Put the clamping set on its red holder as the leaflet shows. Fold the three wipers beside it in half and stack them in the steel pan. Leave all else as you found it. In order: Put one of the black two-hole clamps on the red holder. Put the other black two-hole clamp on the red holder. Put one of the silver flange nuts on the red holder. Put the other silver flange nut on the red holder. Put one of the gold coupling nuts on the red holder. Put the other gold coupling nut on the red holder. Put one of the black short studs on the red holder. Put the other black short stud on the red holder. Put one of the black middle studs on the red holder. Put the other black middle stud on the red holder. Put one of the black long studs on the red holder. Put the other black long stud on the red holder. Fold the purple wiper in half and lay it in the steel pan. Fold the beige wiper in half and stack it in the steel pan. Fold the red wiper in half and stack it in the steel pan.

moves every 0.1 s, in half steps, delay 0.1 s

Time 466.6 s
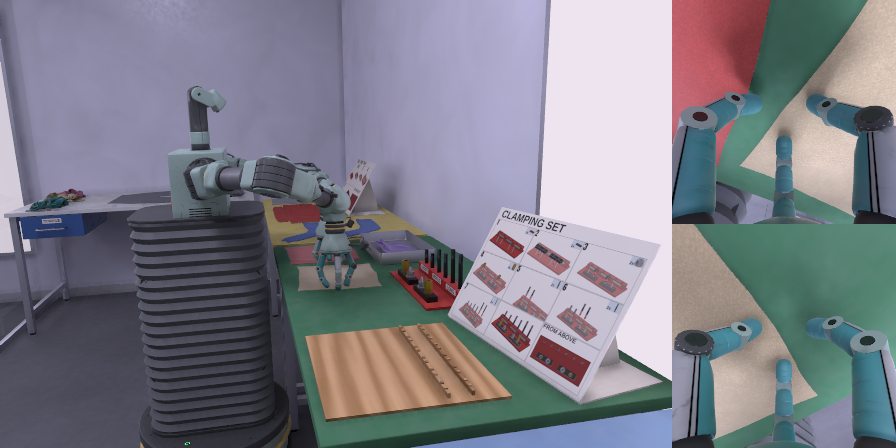C511 R497617597501599488418494443048t500468646i528516647m472516647e460532550 L492617658499599512591506458049t500533647i528484647m472484646e471551718

R498508499 L498506504
R498508499 L498506504
R498506499 L498506504
Lm500500501
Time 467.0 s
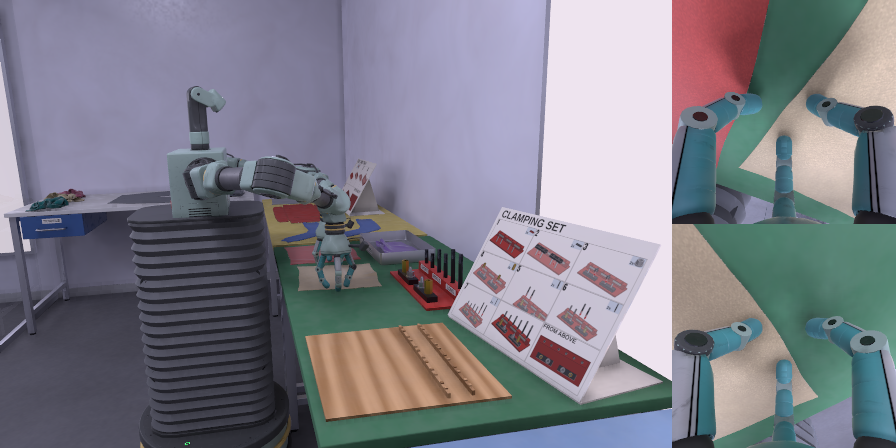C511 R497618597501599488418494443048t500468646i528516647m472516646e460532550 L492618658500599512591505458048t500533647i528484647m472484646e471552718

hold
hold
Rt500499501
Rm500499501
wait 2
R496500498 L498500504
R496496498 L498496504t500499500
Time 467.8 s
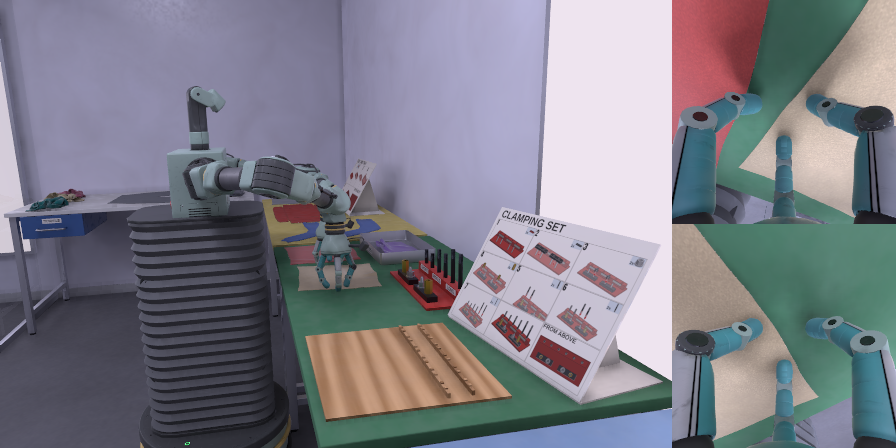C511 R497618597501599489418494443048t500468647i528516647m472517646e460532550 L492618658500599511591505458048t500532647i528484647m472484646e471552718

R497490501 L498490504
R497488501t500499500m501499500 L498488504
R501486503 L504486502m501500500
R504488502m501500500 L508490502t500501500
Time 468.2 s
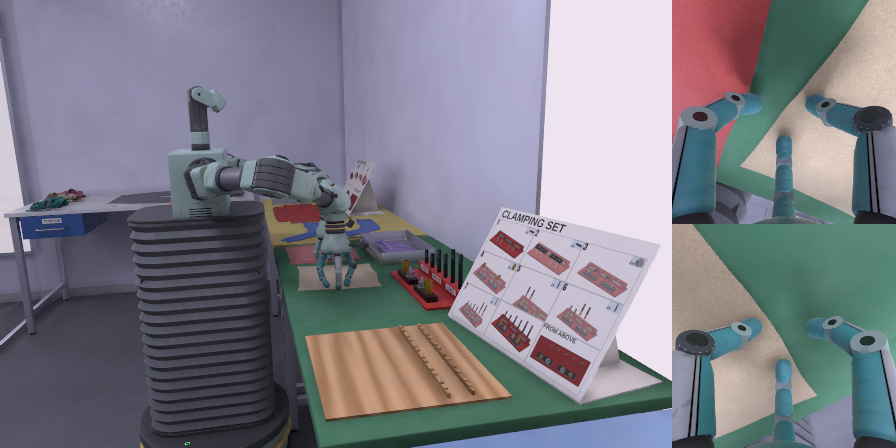C511 R497617597501599488418494443049t500467647i528516647m472516647e460532550 L492617659499599512591506458048t500532647i528484647m472484647e471551719

R508492502t500501500m500501500 L513494500
R508498502 L513498500
R506504501 L511504501
R501506503 L504506502
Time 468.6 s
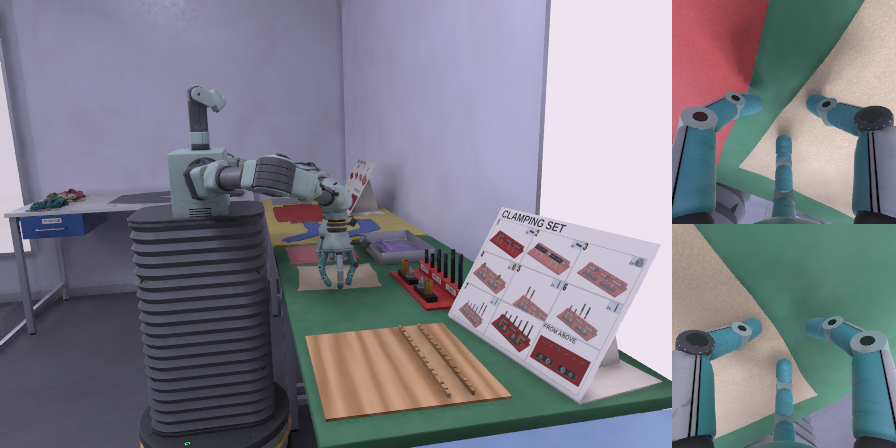C511 R499616597501599488418494443048t500468647i528516647m472516647e461531551 L494616659499599512590506458048t500533647i528484647m472484647e471551718

R499504502
hold
hold
hold
R497498501 L499500502
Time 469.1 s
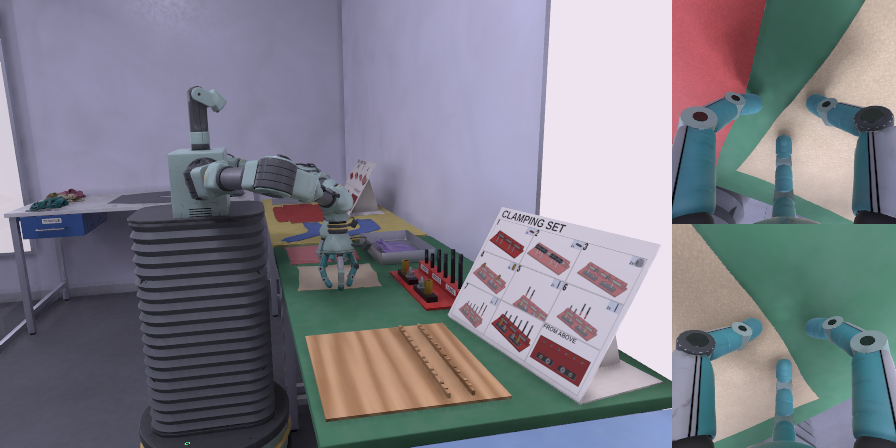C511 R499617597501599488418494443048t500468647i528516647m472516647e461532551 L495617659499599512591506458048t500533647i528484647m472484647e471552717

R497502501 L499502502
R497504501 L497504501
R497506501 L496504503
R498508499
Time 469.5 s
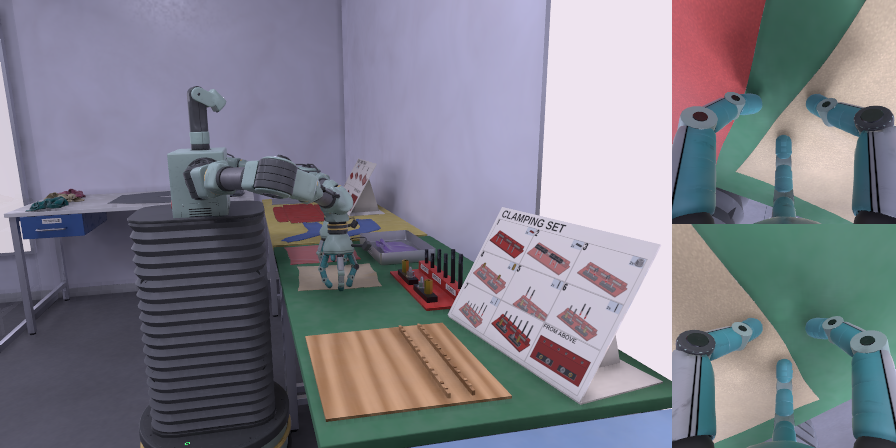C511 R499617597501599488418494443048t500468647i528516647m472516647e461532551 L495618659499599512591506458048t500533647i528484647m473484647e471552717

R498506499t500499500 Lm499500500
Rm499499500 L499504502t500499500
R497504501t500499500 L499506502
hold
L496504503
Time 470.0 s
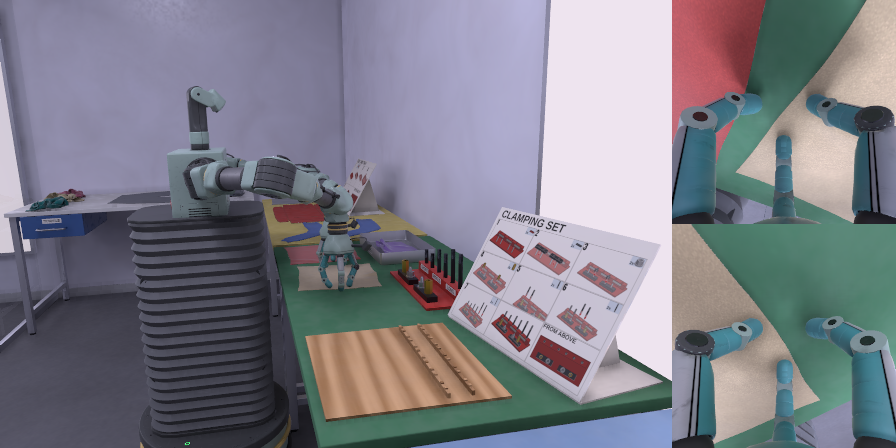C511 R499618597501599489418494443048t500468646i528516647m472517646e461533551 L495618659500599512591505458048t500533646i528484647m472484646e471553717

hold
Rt500498500m499498500 Lm499501500
hold
Rm499498501
Rt500498501
R497504501t500501500i497498499m502498500 Lm499501501
Rt500505499i492495497m506496498 Lt500500501
R498504499t500507498i491495497m508495497
Rt500505499i494497498m506496498 Lm499501501
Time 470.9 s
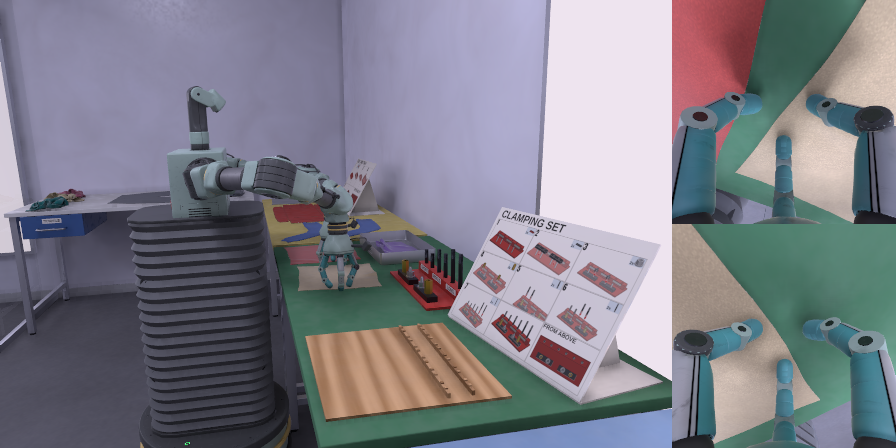C511 R499618598501599489418494443042t500469646i523513645m475515645e461533551 L495618659500599512591505458048t500532647i528484647m472484646e471553717

Rt500503500i499499500m501499500 L496506503501500498500
R494502499i501501501 Lm499502500
Rt500501501i502501502m498501502
Rt500500501i502501502m498501502
